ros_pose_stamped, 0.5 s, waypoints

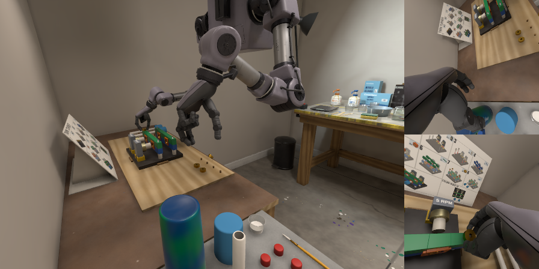R 400 -405 141, 0 1 -100, 83 -56 -1, 21, tips 15 29 124, 22 65 125, 5 64 124, -12 43 56, -28 40 51. L 450 343 298, 4 38 -93, -52 80 30, 65, tips 15 -7 125, 24 -86 125, 5 -87 125, -11 -40 66, -27 -37 60. Base. Camera 697 741 466, -50 -81 -32, -84 54 -5
right_pose: {position: {x: 0.3997, y: -0.4054, z: 0.1412}, orientation: {x: -0.882, y: -0.471, z: -0.003, w: 0.006}}
right_gripper: {position: 0.0213}
right_thumb: {thumb_x: 0.0148, thumb_y: 0.0286, thumb_z: 0.1238}
right_index: {index_x: 0.0221, index_y: 0.0654, index_z: 0.1254}
right_middle: {middle_x: 0.0050, middle_y: 0.0645, middle_z: 0.1245}
right_ring: {ring_x: -0.0118, ring_y: 0.0426, ring_z: 0.0556}
right_little: {little_x: -0.0277, little_y: 0.0399, little_z: 0.0510}
left_pose: {position: {x: 0.4496, y: 0.3428, z: 0.2980}, orientation: {x: -0.261, y: 0.946, z: 0.179, w: 0.072}}
left_gripper: {position: 0.0647}
left_thumb: {thumb_x: 0.0152, thumb_y: -0.0071, thumb_z: 0.1246}
left_index: {index_x: 0.0241, index_y: -0.0865, index_z: 0.1253}
left_middle: {middle_x: 0.0050, middle_y: -0.0873, middle_z: 0.1251}
left_ring: {ring_x: -0.0113, ring_y: -0.0403, ring_z: 0.0660}
left_little: {little_x: -0.0270, little_y: -0.0375, little_z: 0.0596}
base: {forward: 0.0000, left: 0.0000, turn_left: 0.000}

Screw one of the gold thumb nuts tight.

right_pose: {position: {x: 0.3998, y: -0.4049, z: 0.1411}, orientation: {x: -0.999, y: 0.052, z: -0.001, w: 0.002}}
right_gripper: {position: 0.0061}
right_thumb: {thumb_x: 0.0178, thumb_y: 0.0443, thumb_z: 0.1189}
right_index: {index_x: 0.0211, index_y: 0.0551, index_z: 0.1226}
right_middle: {middle_x: 0.0050, middle_y: 0.0591, middle_z: 0.1226}
right_ring: {ring_x: -0.0116, ring_y: 0.0423, ring_z: 0.0558}
right_little: {little_x: -0.0275, little_y: 0.0399, little_z: 0.0509}
left_pose: {position: {x: 0.4499, y: 0.3428, z: 0.2977}, orientation: {x: -0.261, y: 0.946, z: 0.179, w: 0.072}}
left_gripper: {position: 0.0648}
left_thumb: {thumb_x: 0.0153, thumb_y: -0.0071, thumb_z: 0.1245}
left_index: {index_x: 0.0245, index_y: -0.0863, index_z: 0.1256}
left_middle: {middle_x: 0.0050, middle_y: -0.0878, middle_z: 0.1252}
left_ring: {ring_x: -0.0113, ring_y: -0.0403, ring_z: 0.0653}
left_little: {little_x: -0.0271, little_y: -0.0372, little_z: 0.0598}
base: {forward: -0.0001, left: 0.0002, turn_left: 0.000}
